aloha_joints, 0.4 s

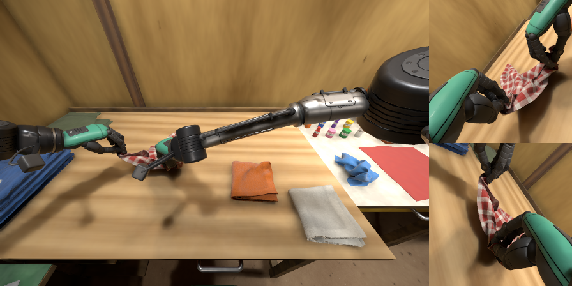R joints 114 13 -111 106 50 -45 75, 469 149 895, 13 11 -99, 73 67 17, 0, tips 17 47 120, 26 58 126, 5 57 125, -13 52 122, -27 53 109. L joints 6 118 -19 117 7 18 90, 492 308 935, 26 -21 -94, -73 59 -34, 0, tips 15 -54 119, 23 -56 126, 4 -54 125, -13 -49 122, -28 -51 110. Torso joints 206. Base. Head 0 32. Camera 165 0 1261, 75 0 -66, 0 -100 0
[0.110, 2.064, -0.335, 2.044, 0.116, 0.308, 1.571, 0.00, 0.015, -0.054, 0.119, 0.023, -0.056, 0.126, 0.004, -0.054, 0.125, -0.013, -0.049, 0.122, -0.028, -0.051, 0.110, 1.994, 0.230, -1.945, 1.859, 0.873, -0.780, 1.310, 0.00, 0.017, 0.047, 0.120, 0.026, 0.058, 0.126, 0.005, 0.057, 0.125, -0.013, 0.052, 0.122, -0.027, 0.053, 0.109, 0.206, 0.000, 0.000, 0.000, 0.001, 0.551]

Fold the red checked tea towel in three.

[0.146, 2.125, -0.322, 2.020, 0.137, 0.403, 1.606, 0.00, 0.019, -0.071, 0.108, 0.019, -0.036, 0.117, 0.005, -0.045, 0.121, -0.013, -0.050, 0.122, -0.028, -0.051, 0.110, 2.048, 0.326, -1.904, 1.938, 0.882, -0.792, 1.295, 0.00, 0.019, 0.070, 0.109, 0.020, 0.038, 0.118, 0.005, 0.047, 0.120, -0.013, 0.050, 0.121, -0.027, 0.053, 0.109, 0.206, 0.000, 0.000, 0.000, 0.000, 0.553]
